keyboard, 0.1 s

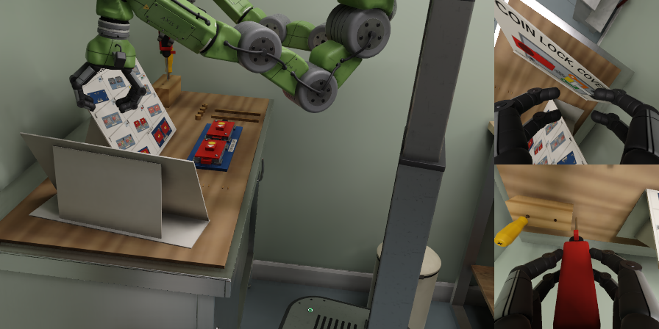R -251 362 1805, -44 90 0, 5 3 -100, 35, tips 18 -25 146, 18 25 146, -18 25 146, -18 -25 146. L -265 356 1026, -13 99 -5, -91 -14 -38, 45, tips 18 31 131, 18 -30 131, -18 -30 131, -18 29 130. Base. Camera 621, 3 41 91, 100 -6 0

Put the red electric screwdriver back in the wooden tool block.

R> a5 f3 w18 e2 x15 L> x1
